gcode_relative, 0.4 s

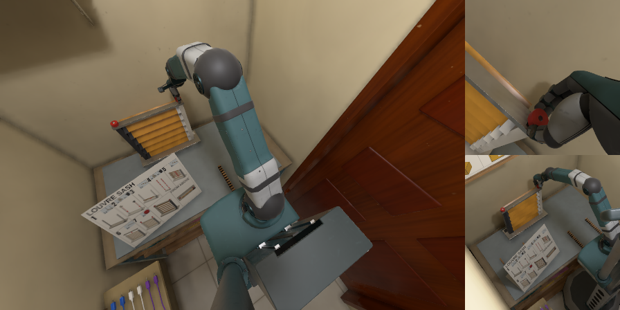R 718 65 1153, 0 0 -100, 100 8 0, 23, tips 14 28 124, 21 66 125, 4 66 125. Base. Camera 0 140 1695, 45 -25 -86, -49 -87 0

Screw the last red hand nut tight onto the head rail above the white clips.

G91 G1 X-0.1 Y-0.1 Z-2.5 A0.0 B0.0 C0.0 S8.3
